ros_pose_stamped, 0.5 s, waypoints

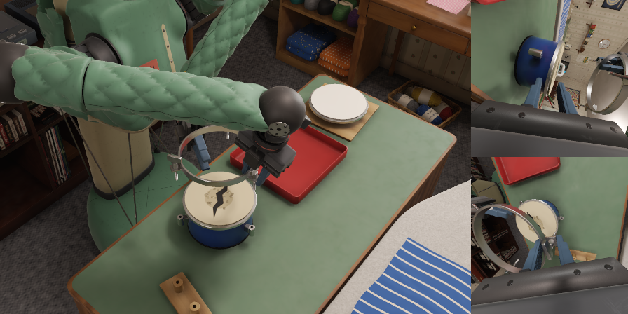R 752 -332 1103, -25 2 -97, 97 -4 -25, 28. L 556 -261 958, 82 -52 -22, 19 -12 97, 30. Base. Camera 1177 -961 1926, -42 56 -71, 79 61 1
right_pose: {position: {x: 0.7523, y: -0.3317, z: 1.1033}, orientation: {x: -0.715, y: -0.687, z: 0.086, w: 0.094}}
right_gripper: {position: 0.0278}
left_pose: {position: {x: 0.5558, y: -0.2610, z: 0.9581}, orientation: {x: 0.687, y: 0.375, z: 0.299, w: 0.546}}
left_gripper: {position: 0.0300}
base: {forward: 0.0000, left: 0.0000, turn_left: 0.000}

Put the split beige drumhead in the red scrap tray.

right_pose: {position: {x: 0.7525, y: -0.3320, z: 1.1142}, orientation: {x: -0.715, y: -0.686, z: 0.089, w: 0.096}}
right_gripper: {position: 0.0003}
left_pose: {position: {x: 0.5560, y: -0.2610, z: 0.9582}, orientation: {x: 0.687, y: 0.376, z: 0.299, w: 0.546}}
